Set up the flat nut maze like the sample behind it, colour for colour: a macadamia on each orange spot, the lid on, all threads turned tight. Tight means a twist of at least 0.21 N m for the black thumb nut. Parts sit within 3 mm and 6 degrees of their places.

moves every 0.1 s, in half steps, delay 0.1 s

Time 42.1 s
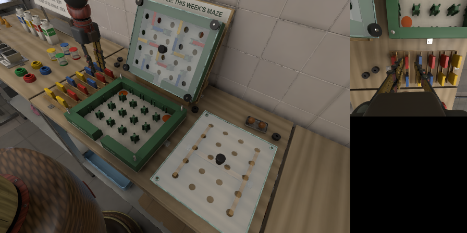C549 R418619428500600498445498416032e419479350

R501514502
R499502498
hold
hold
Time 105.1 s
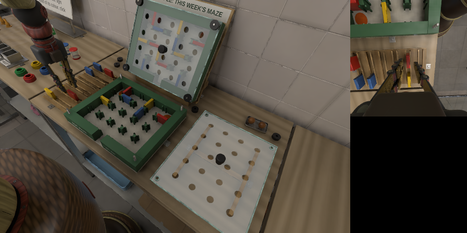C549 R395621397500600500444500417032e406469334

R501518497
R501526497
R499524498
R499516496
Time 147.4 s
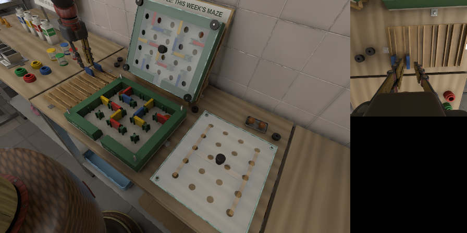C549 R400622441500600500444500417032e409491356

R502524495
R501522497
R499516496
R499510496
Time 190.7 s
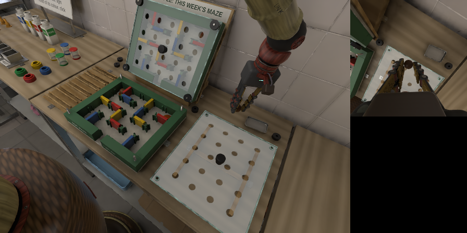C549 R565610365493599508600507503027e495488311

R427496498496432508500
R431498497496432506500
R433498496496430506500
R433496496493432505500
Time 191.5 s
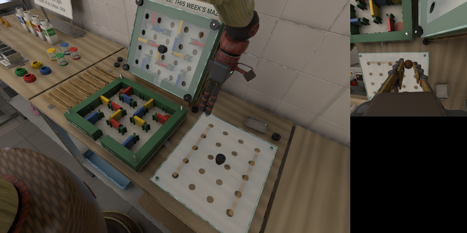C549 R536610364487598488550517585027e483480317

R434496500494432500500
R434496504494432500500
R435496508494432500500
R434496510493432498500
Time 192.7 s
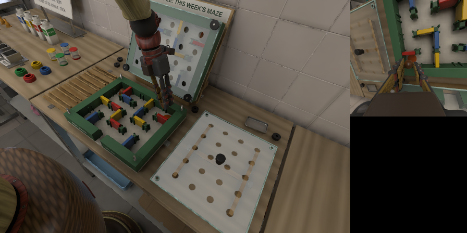C549 R497619375524595481425531558027e452472328

R499528498502492499500
R501510496
hold
hold
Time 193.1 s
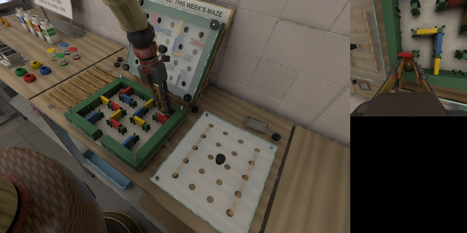C549 R497625375526595483421531553027e452476331

hold
hold
hold
R504498494
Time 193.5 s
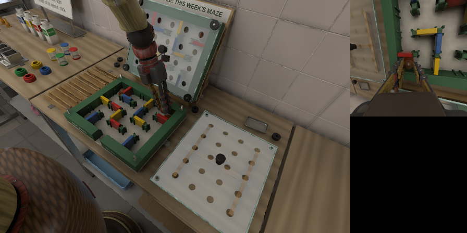C549 R496625375526595483421531553027e452476331

hold
hold
R501496497
hold
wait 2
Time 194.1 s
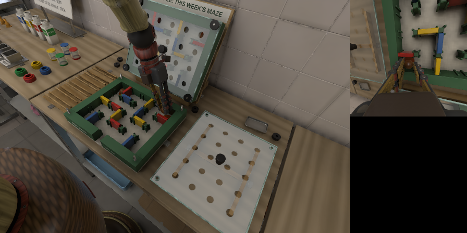C549 R497625375526595483421531553027e452476331

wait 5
R501500497
R502504499502500499500
R502506499
R504508499
R503508497
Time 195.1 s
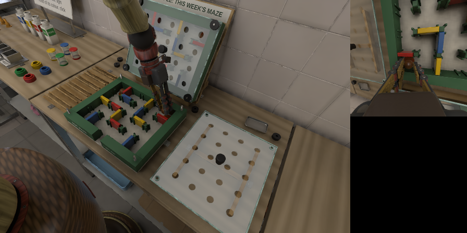C549 R497626375526595483421531553027e452477331

R505508496
R505508496
R503508497
R503506497
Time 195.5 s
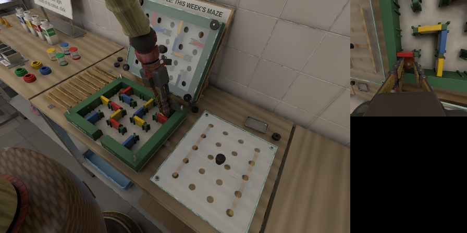C549 R498629375526595483421531553027e453479332

R503504497
R502506495
R502508495
R502508495
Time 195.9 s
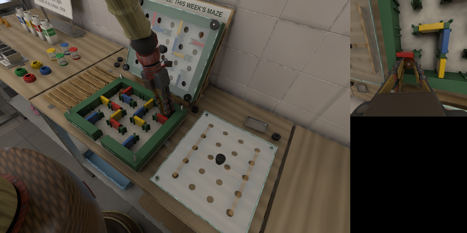C549 R499631375526595483421531553027e454480333

R502506495
R501506496
R501506496
hold
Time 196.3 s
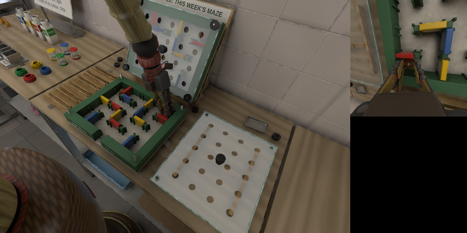C549 R500633375526595483421531553027e455481333

R501500497
R501496497
hold
hold
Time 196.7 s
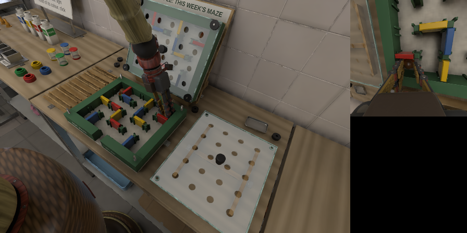C549 R500634374526595483421531553027e455482334

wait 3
R499496498500500500510
R499496498500500500504
hold
R499492498
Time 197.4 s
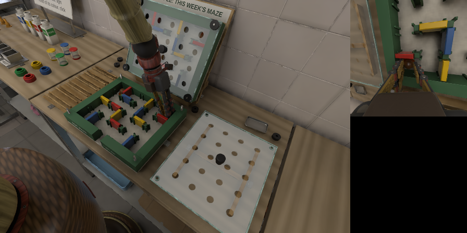C549 R500633375526595483421531553027e455482334

R497484499
R494474500
R491466503
R489460504
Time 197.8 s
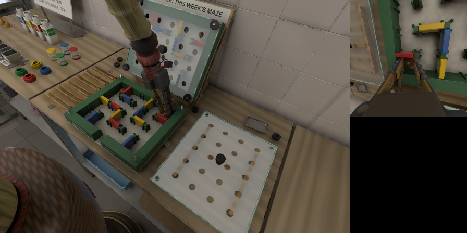C549 R499630375526595483421531553031e454480333

R491458505
R492462503
R494474500501500502500
hold
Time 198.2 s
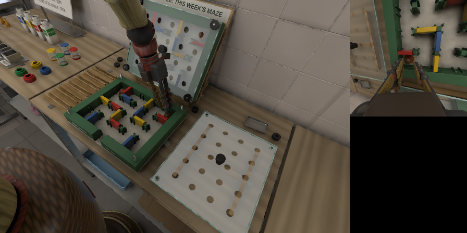C549 R497623376526595484421531553031e451475330

R501496497
hold
hold
hold
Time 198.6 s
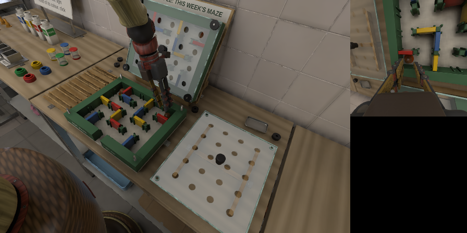C549 R497622377525595484421530553031e451474330

hold
hold
R499496496
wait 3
R501480496500500500513
R504462492500502500500
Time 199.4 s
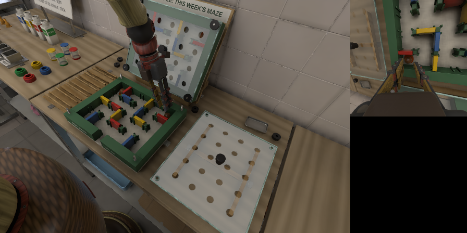C549 R496622376525595484421530553031e451474330

R521456476503512501500
R539466454503524503500
R557478433505540507500
R569486425507552508500
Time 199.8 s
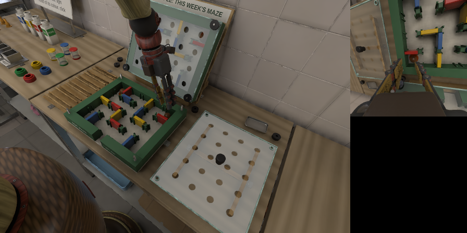C549 R501615372523596483426529560042e453469325

R569492425509558507500
R563494427510560505500
R558496431510562505500
R557496433510562503500
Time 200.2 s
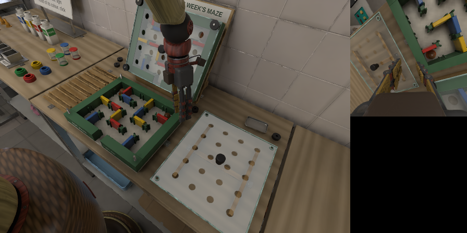C549 R515614357510598482455520587044e463468316

R558498435510560503500
R558498435511560500500
R559498433510560499500
R558498431510560499500
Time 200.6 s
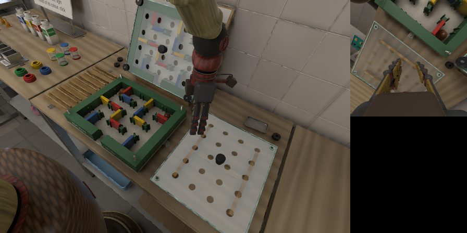C549 R528614343500599488497512599044e473468307

R564502429511560496500
R566506428511558494500
R560514435507548495500
R549522447505536496500
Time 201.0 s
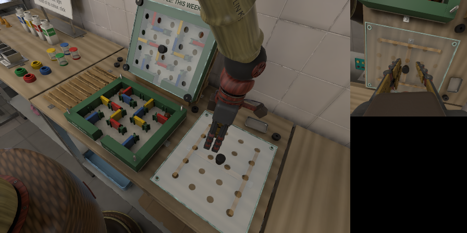C549 R541615329498600497540503591044e480469297

R529528467503520497500
R509526484501508497500
R501514496
R498502501499500498500
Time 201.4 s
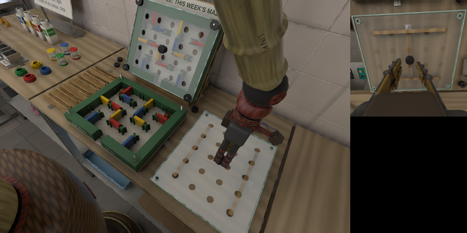C549 R549621321499600500556500583044e486473293

hold
hold
hold
hold
hold
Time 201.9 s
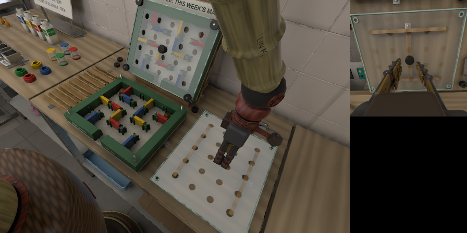C549 R549621321500600500556500583044e487474293

hold
R496496499
R494496502
hold
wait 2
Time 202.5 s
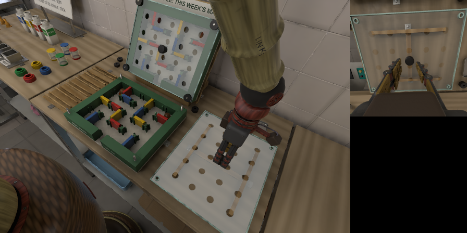C549 R549621321500600500556500583044e487473293

R495500504
R493504509
R493512509
R494518506
R495524504
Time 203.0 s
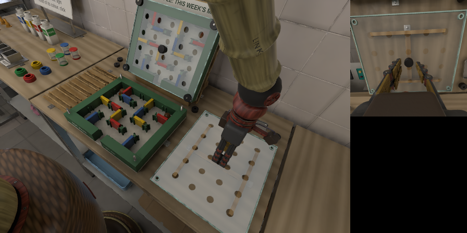C549 R548623323500600500556500583044e487474294

R496524501
R496520499
R496512499
R497504499
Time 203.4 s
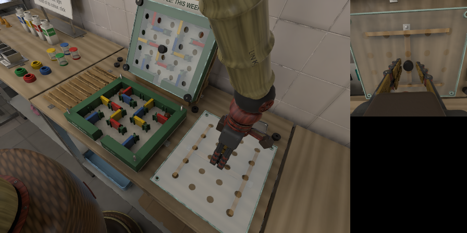C549 R548628323500600500556500583044e489478295

hold
hold
hold
R498496501500500500460
R498496501500500500460
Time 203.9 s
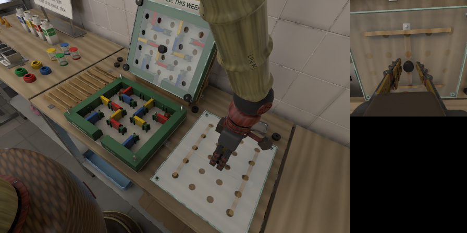C549 R548629323500600500556500583044e489478295

R496496499500500500460
R496496499
R497496499499500498460
hold
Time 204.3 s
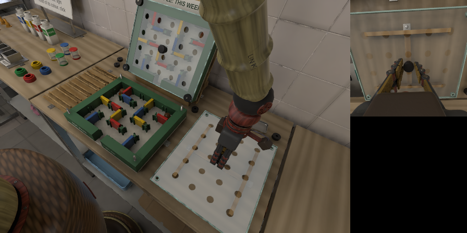C549 R548629323500600500556500583031e489478295

R498496501500500500500
hold
R498486501
R498468501
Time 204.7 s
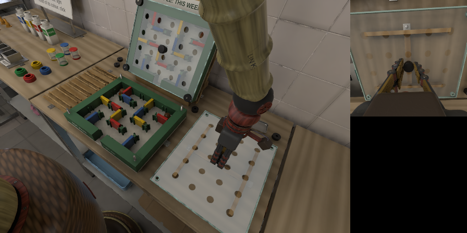C549 R548629323500600500556500583030e489478296

R498440501500506500500
R494416502499520498500
R486402509499532498500
R479402518500538500500
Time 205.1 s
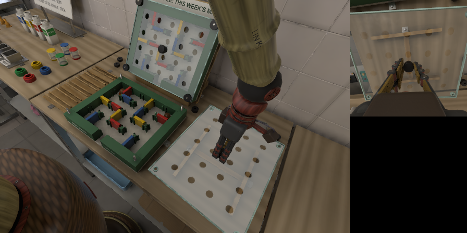C549 R547618323500600500564500577030e485472294

R469416528500542500500
R460438537500544500500
R450458545500546500500
R445476549500548500500
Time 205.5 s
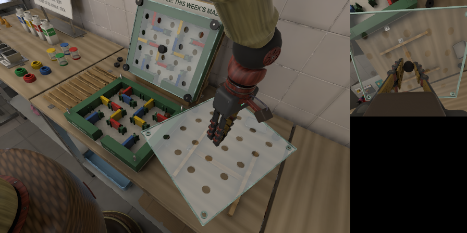C549 R540603330500600500585500552030e475462293

R438488547500548500500
R436492546501548502500
R434492542501550502500
R432492536500550500500
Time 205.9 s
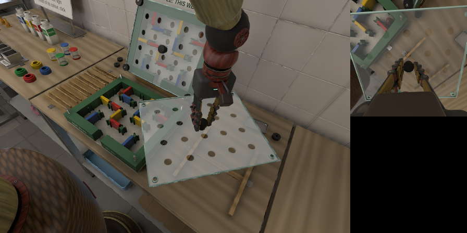C549 R528602340500600500599500517030e468459297

R429494533500548500500
R426492532500548500500
R421492530501550502500
R417492529501550502500
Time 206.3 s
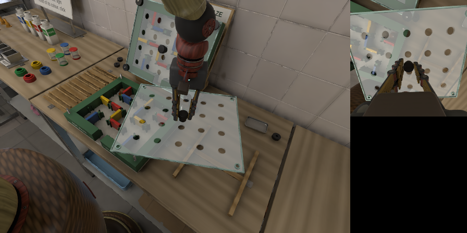C549 R513602347501600499598499479030e460457299

R411494529500548500500
R406494533500544500500
R404492536501532502500
R404492536501514502500
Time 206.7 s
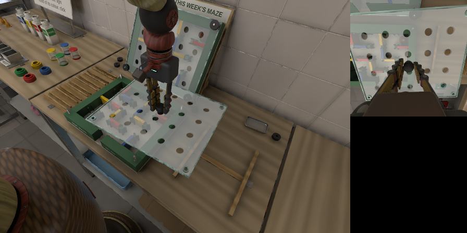C549 R493602354501600499585499447030e451454301

R408494539
R409494543
R414498545
R418506546501500502500
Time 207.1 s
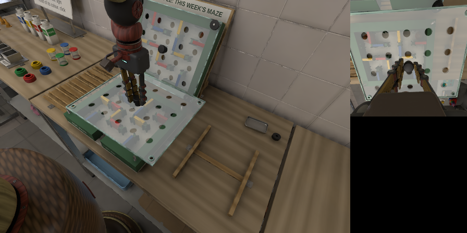C549 R473602363501600499583499444030e442453304

R430518537
R450530526
R472536512
R491530503
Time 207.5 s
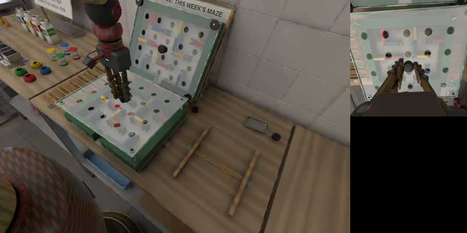C549 R460608370501600499582499443030e437455311

R499518498
R501504497
hold
R499492498
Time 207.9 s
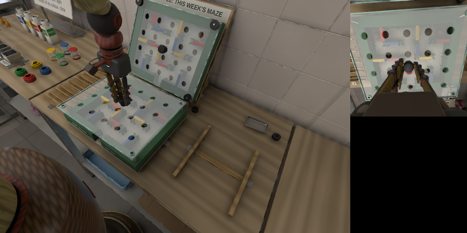C549 R460612371500600500583500444030e438458314

hold
hold
hold
R502494495
R504494494
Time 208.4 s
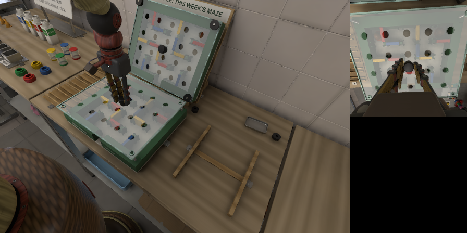C549 R460612371500600500583500444030e438458314

hold
hold
hold
hold
hold
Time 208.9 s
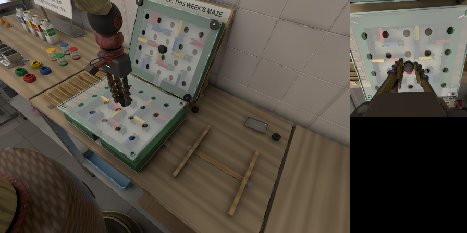C549 R460612371500600500583500444030e438459314

hold
R503494497502500499500
R508494497504502499500
R508496497
R506498498
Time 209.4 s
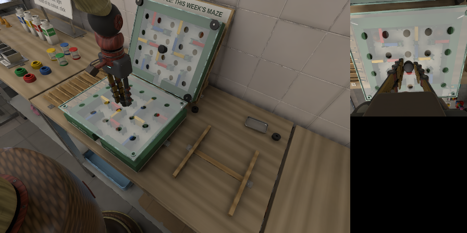C549 R461613371501600501582500443030e438458314

R501500497
R499502498502500499500
R499502496
R499500496
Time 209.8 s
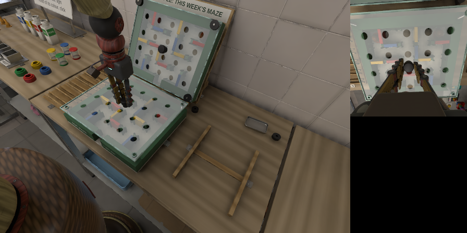C549 R461614371501600502582500443030e439459315

R501500497
R501502497
R501504496
R499504496
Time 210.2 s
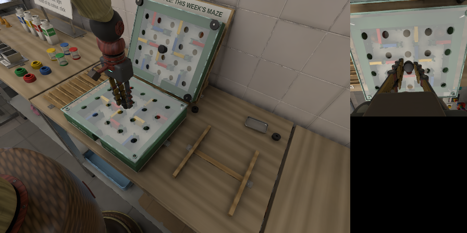C549 R461616371501600502582500443030e439460316

R499504498
R499502498
R501502497
R501504496
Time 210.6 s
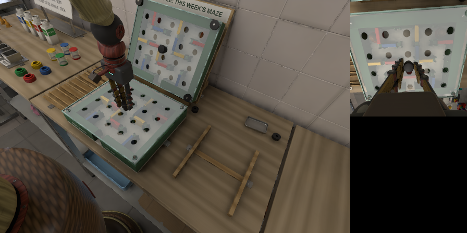C549 R461618371501600502582500443030e440462317

R501506496
R499504498
R499502498
R499500498
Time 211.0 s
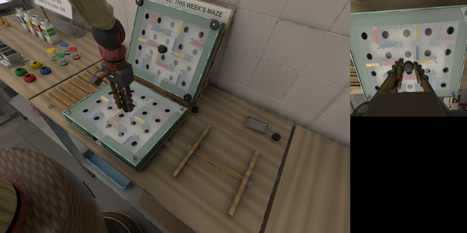C549 R461621371501600502582500443030e441463318

R501498496
hold
R501494497
hold
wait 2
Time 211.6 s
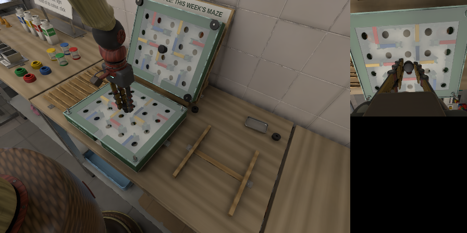C549 R462621371501600502582500443030e441463319

hold
hold
R499494496500500500514
R499496496
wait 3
